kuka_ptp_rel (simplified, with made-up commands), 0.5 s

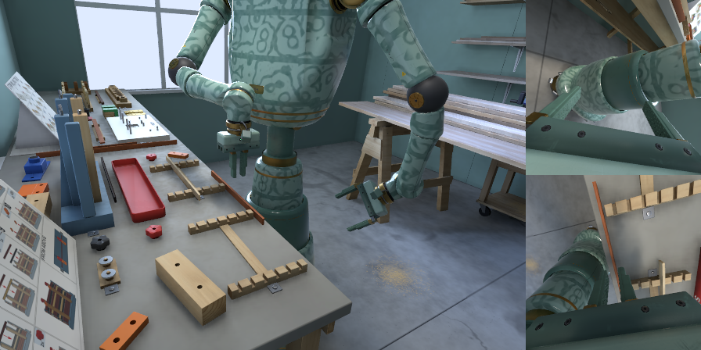R joints 41 4 -89 88 72 -104 49, 269 51 893, 0 0 -100, 94 -34 0, 18. L joints 1 45 -111 56 -112 -62 38, -7 276 738, 30 -72 -62, -45 -68 58, 110. Torso joints 502. Base. Camera 898 647 1258, -72 -58 -39, -64 77 4

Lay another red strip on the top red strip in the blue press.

R: PTP_REL {A1 -3.85, A2 -2.73, A3 -1.49, A4 -12.36, A5 -7.90, A6 11.80, A7 -8.81}
